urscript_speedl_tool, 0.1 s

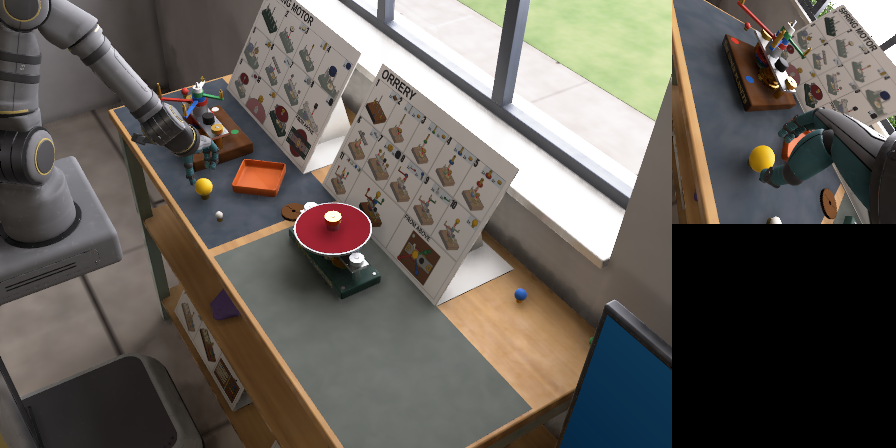R -288 972 1263, -1 100 0, 46 0 89, 49, tips 13 9 105, 20 70 106, 6 71 105. Base. Camera 1043, 0 66 75, 100 0 0

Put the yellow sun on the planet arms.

speedl(in_tool([0.003, -0.002, 0.096, 0.00, 0.00, 0.00]), a=5)
rq_move(98)
set_thumb([0.000, 0.000, 0.000])
set_index([0.000, 0.000, 0.000])
set_middle([0.000, 0.000, 0.000])
set_base([0.000, 0.000, 0.00])
